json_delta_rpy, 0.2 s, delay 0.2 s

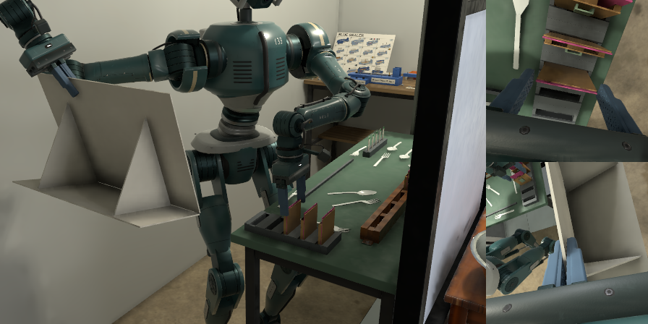R 259 -557 392, 37 46 -81, 48 -84 -26, 3. L 467 -94 89, 7 4 -100, 50 -86 0, 81. Base. Camera 1429 -716 623, -84 42 -34, 45 89 -1

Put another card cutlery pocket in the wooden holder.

{"right": {"grip": 0.00}, "left": {"position": {"x": -0.2, "y": 0.0, "z": -0.7}}}
